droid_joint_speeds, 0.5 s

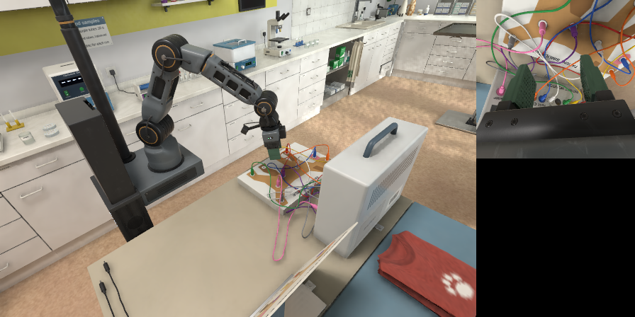R joints 55 21 104 2 45 -4, 338 -384 187, 11 -12 -99, 78 63 1, 60. Torso joints 575. Base. Camera -221 -885 699, 49 65 -58, 75 -65 -8

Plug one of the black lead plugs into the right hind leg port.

[0.54, -0.21, 0.35, -0.08, 0.39, -0.16, 0.36, 0.000, 0.000, 0.000, 0.000]
